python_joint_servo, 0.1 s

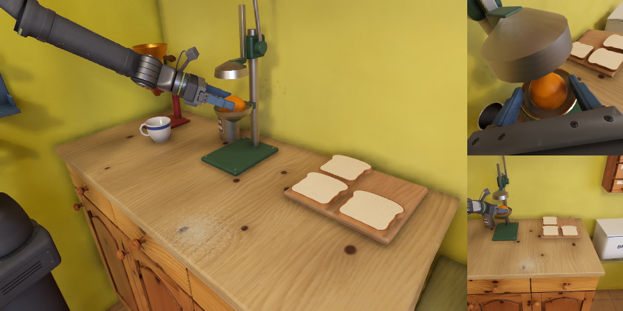R joints 28 20 103 -103 25 -64, 521 -373 187, 52 -74 -42, -82 -57 0, 81. Camera -161 -772 433, 77 44 -47, 47 -88 -5
arm.servo_j([0.492, 0.357, 1.793, -1.795, 0.434, -1.115])
arm.gripper.move(0.081)

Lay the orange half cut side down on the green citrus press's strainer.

arm.servo_j([0.453, 0.274, 1.863, -1.732, 0.464, -1.161])
arm.gripper.move(0.092)
